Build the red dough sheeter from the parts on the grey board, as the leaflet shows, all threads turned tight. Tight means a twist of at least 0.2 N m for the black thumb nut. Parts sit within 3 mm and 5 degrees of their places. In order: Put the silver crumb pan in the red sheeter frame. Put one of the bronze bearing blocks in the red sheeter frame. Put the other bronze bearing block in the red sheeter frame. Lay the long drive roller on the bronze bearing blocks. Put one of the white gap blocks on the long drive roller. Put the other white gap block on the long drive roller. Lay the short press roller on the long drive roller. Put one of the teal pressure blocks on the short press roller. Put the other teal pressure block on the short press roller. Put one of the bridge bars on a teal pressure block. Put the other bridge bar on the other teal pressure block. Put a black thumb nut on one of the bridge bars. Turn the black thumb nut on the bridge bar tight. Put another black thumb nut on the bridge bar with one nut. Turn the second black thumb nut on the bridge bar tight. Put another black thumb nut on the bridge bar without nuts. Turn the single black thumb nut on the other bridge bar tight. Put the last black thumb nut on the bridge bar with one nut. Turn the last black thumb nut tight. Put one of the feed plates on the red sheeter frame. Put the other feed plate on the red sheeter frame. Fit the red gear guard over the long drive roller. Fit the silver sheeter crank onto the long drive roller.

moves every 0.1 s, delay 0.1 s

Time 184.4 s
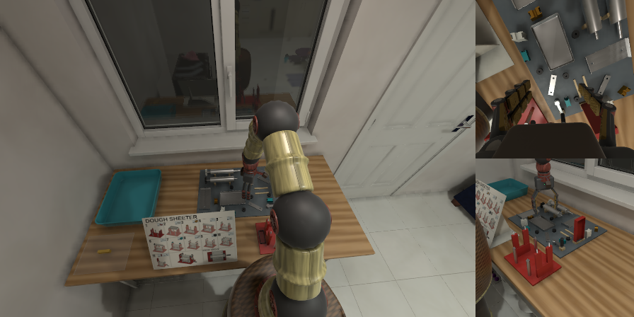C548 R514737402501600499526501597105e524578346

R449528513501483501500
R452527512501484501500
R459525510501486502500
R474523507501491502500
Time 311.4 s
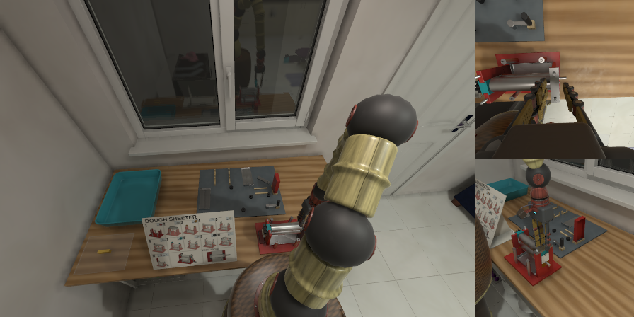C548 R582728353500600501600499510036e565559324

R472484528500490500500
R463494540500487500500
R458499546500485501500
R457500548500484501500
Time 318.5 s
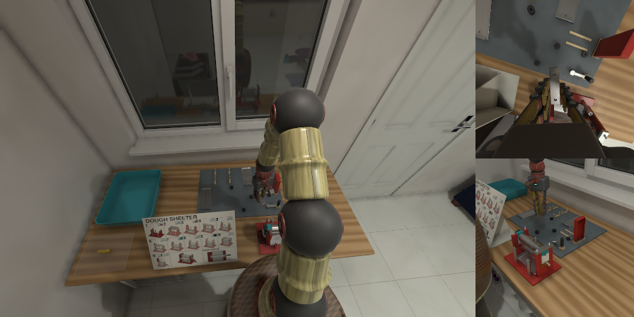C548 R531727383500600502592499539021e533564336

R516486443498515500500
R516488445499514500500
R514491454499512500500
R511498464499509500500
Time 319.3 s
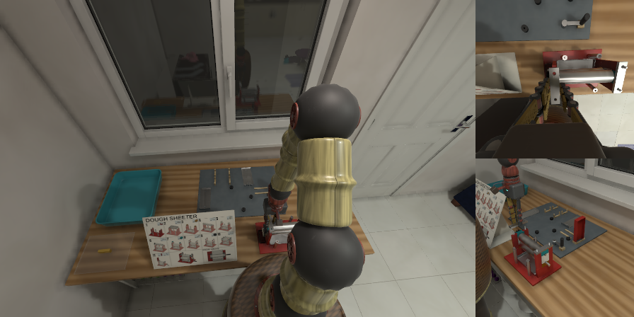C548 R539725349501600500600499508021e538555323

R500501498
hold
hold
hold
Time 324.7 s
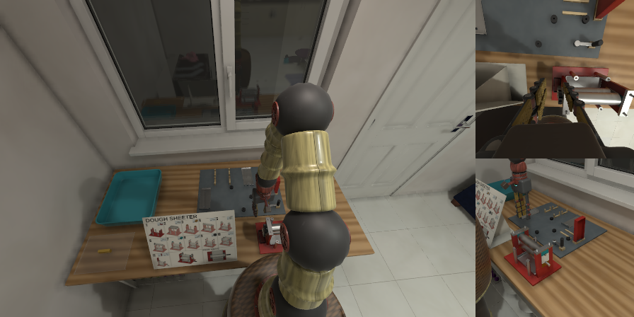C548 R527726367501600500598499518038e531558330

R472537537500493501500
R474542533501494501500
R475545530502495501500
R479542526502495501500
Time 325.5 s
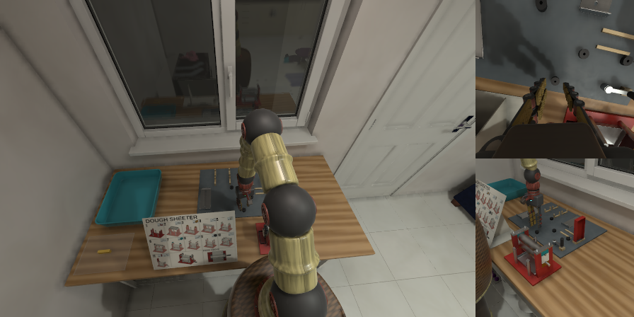C548 R510758388500600499595500531038e517589354

R501502499
hold
hold
R500508499
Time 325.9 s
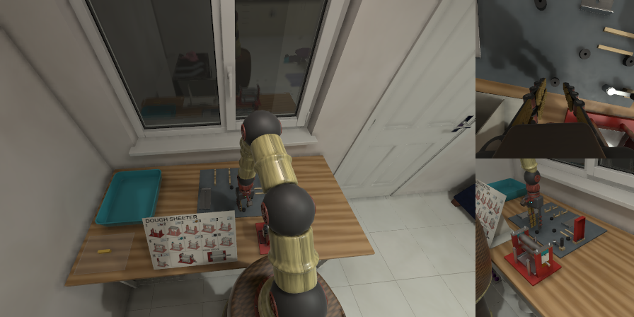C548 R510759389499600500595501531038e517591356

R501518499
R501521498500499500500
R501517499501499500500
R501511499
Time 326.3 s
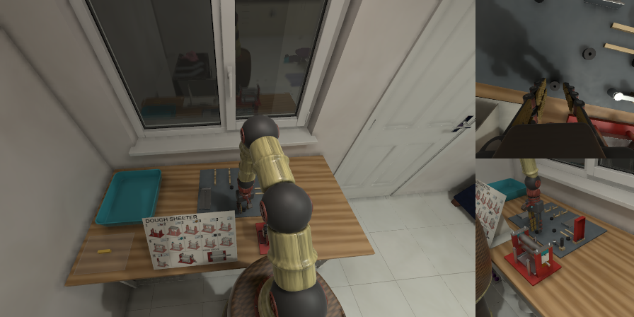C548 R510766389500600500595500532038e517596358

R501506499
R500501499
hold
R500499499
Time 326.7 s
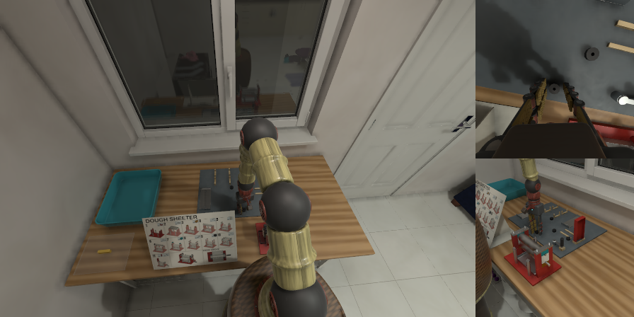C548 R511769389500600501595500532038e516599360

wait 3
R500498499500500500490
R500498499500500500490
R500499499500500500462
hold
hold
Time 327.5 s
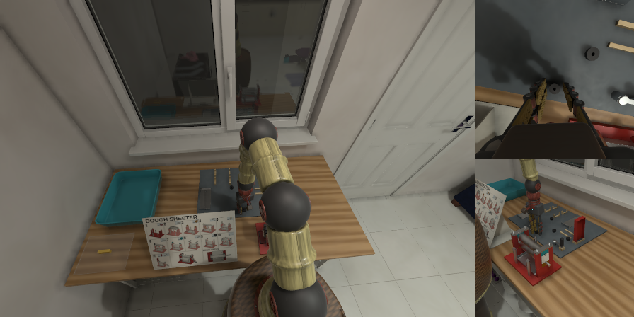C548 R511769389500600500595500532036e516600360

hold
hold
hold
hold
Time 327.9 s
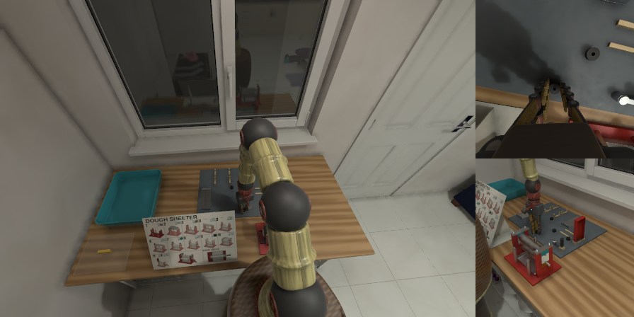C548 R511769389500600500595500532023e516600360

hold
R501491499
R501480499
R508469497500494500500
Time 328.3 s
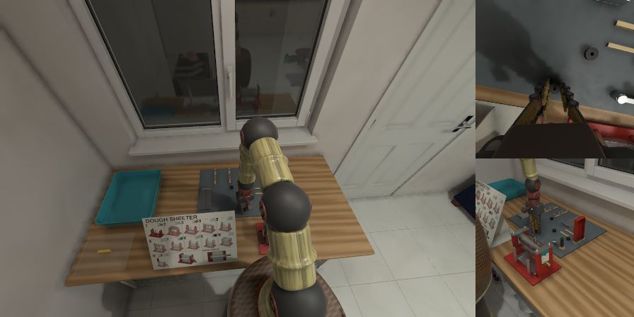C548 R511767388500600501595500532022e517599359

R518462492500486500500
R530459488500478500500
R539460485500472499500
R544461483499468499500
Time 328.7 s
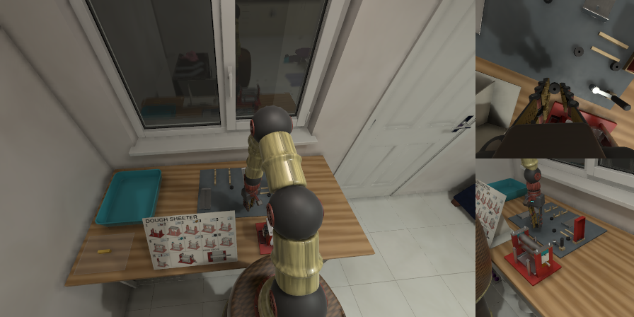C548 R520752385499600501584500554022e523585353

R545461482499466499500
R545462482499465499500
R547465481499465499500
R548469481500464499500
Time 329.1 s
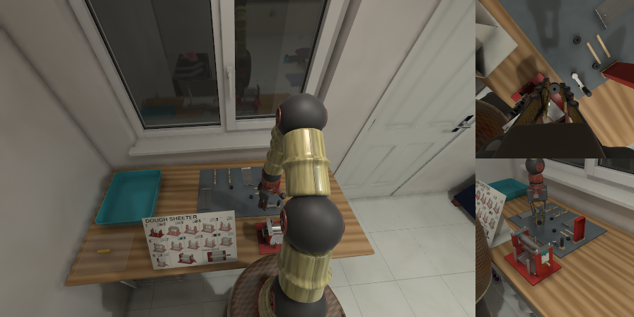C548 R539736378499600501548500588022e536570342

R549473481500463498500
R549478481500462498500
R549483480499462498500
R549486480499463498500
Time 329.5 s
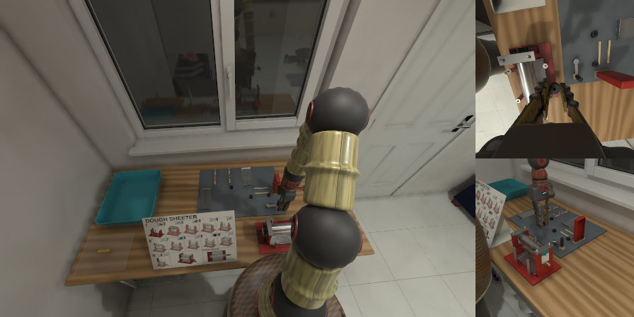C548 R559726370499600501494499600022e549561331

R549488481500463499500
R544491482500467499500
R535495485500474498500
R523503490499482498500
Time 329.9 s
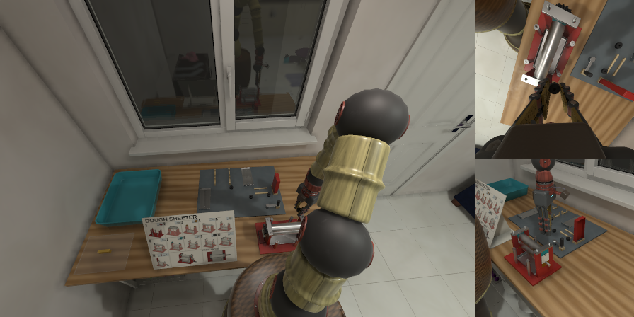C548 R578722363499600501447498585022e559558323

R512513495499490499500
R504517498500496499500
R501511499
R500504498
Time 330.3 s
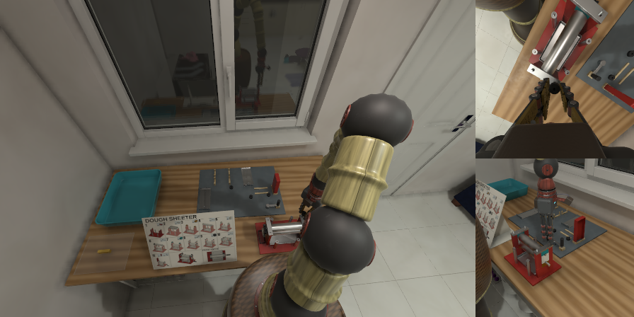C548 R583727361500600500436500577022e564561325

R500500498500500500500
hold
hold
hold
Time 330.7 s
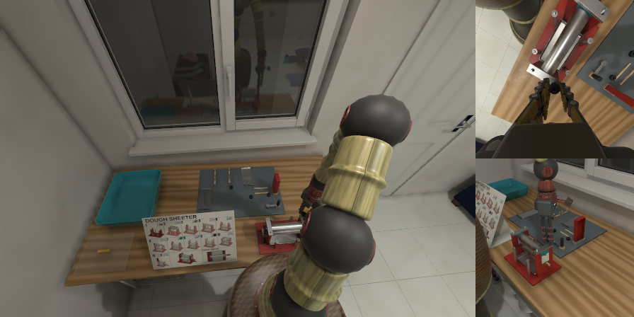C548 R583728361500600500436500577022e565562326

hold
hold
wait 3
R499500498
R499502498
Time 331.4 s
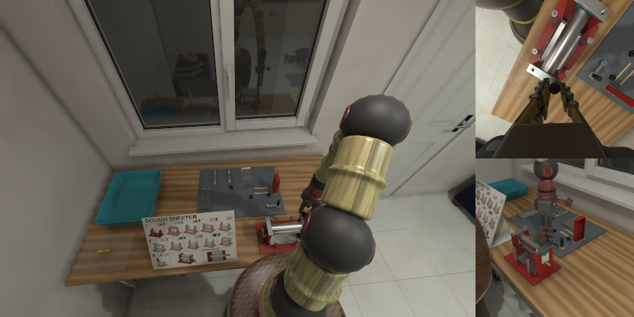C548 R583728361500600500436500577022e565562326

R499503498
R499504498500500501500
R499504498
R499504498500500500500
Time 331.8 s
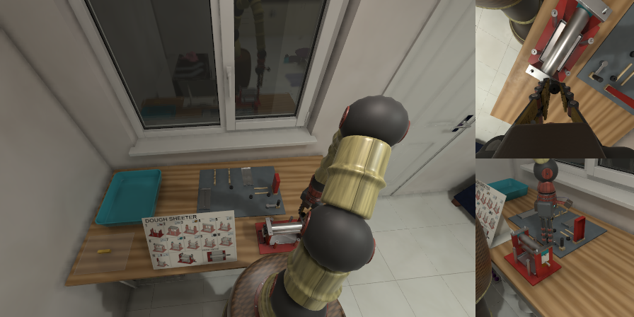C548 R583730361499600500436500577022e566563327

R499504498
R499504498
R499503498
hold
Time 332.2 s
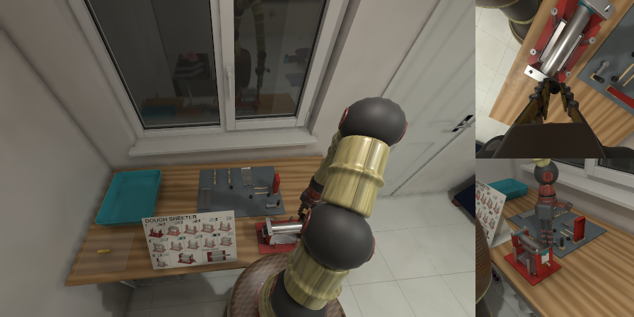C548 R583732361499600500436500577022e566565328

R500498499
R499498498
hold
hold
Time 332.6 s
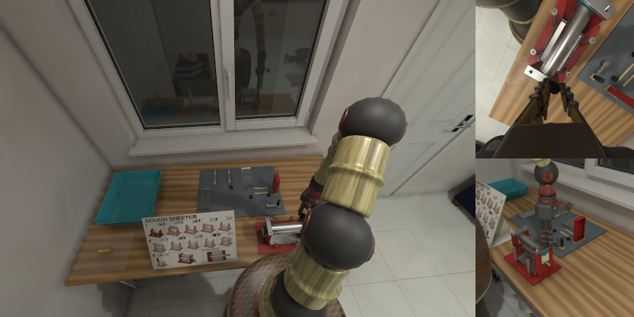C548 R583732361499600500436500577022e566565328

hold
hold
R499499498499524500500
R499499497499547500500
R499499497499557500500
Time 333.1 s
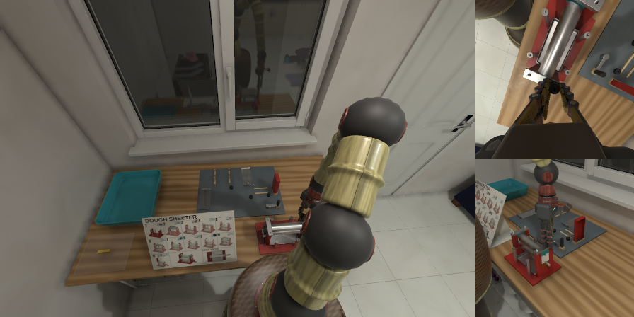C548 R583732361499600500456500590022e566565328

R499499497499558500500
R499499497499558500500
R499499497499558500500
R499499497499558500500
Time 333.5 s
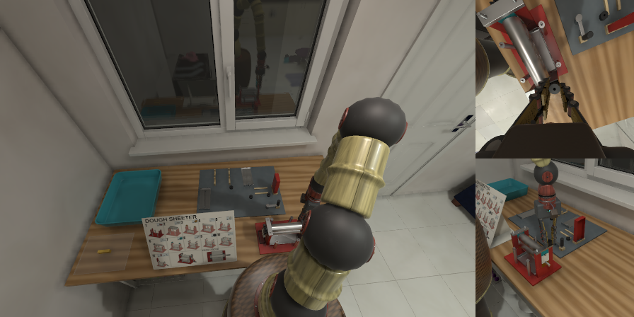C548 R583732361500600500538500592022e566565328

R499499497499558501500
R499499496499558501500
R499499496499558501500
R499499496499558501500
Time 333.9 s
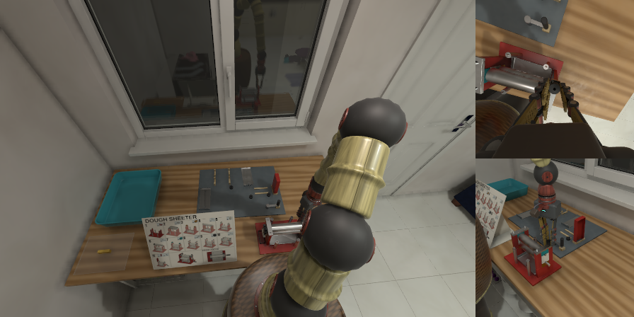C548 R583732360500600500595500532022e566565328

R498499496499558501500
R498499496499558501500
R498499497499558501500
R498499497499558501500
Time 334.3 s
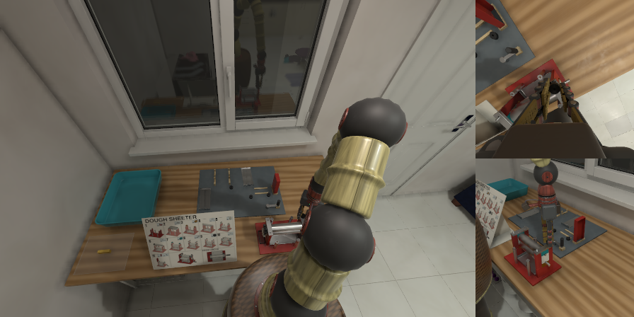C548 R583732360500600500586500449022e566565328

R498499497499558501500
R498499497499558501500
R498499497499558500500
R498499497499558500500
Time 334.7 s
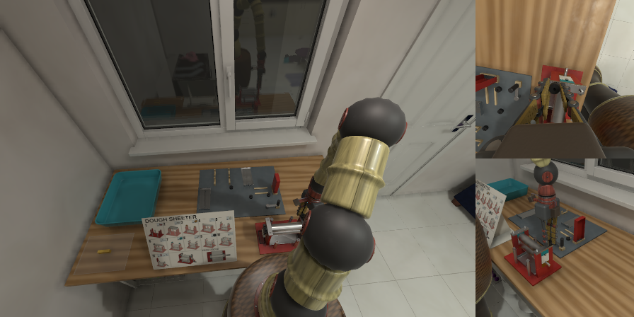C548 R582732360500600500519500402022e566565328

R498499497500558501500
R498499497499558500500
R498499498499558500500
R498499498500558500500
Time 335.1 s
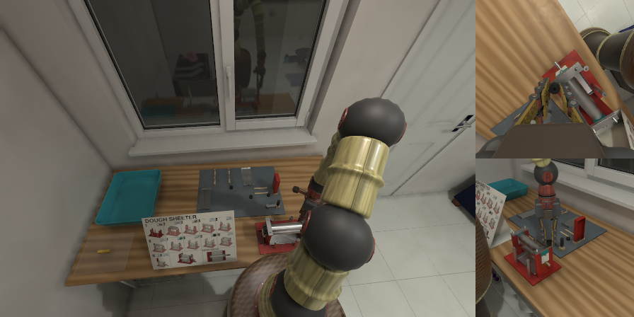C548 R582732360500600499438500421022e566565328

R498499498500558501500
R499499498499558501500
R499499498499554500500
R499499498500534500500
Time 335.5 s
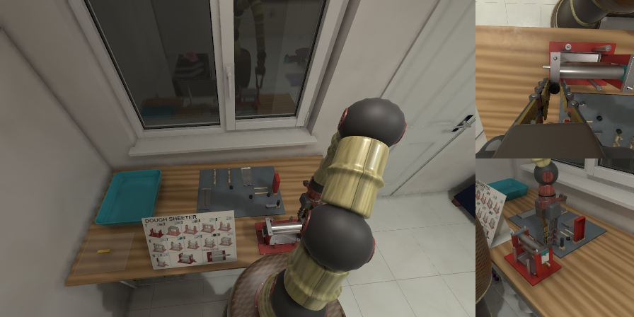C548 R582732361500600500400500494022e566565328

R499499498500513501500
hold
hold
R499499498499500500510
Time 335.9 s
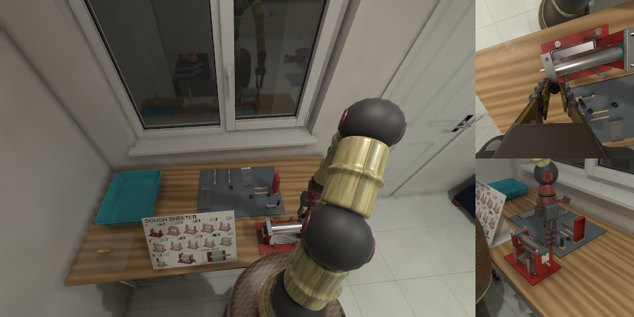C548 R582732361500600500401500515022e566565328

R499499498499500500509
R499499498500500501500
hold
hold
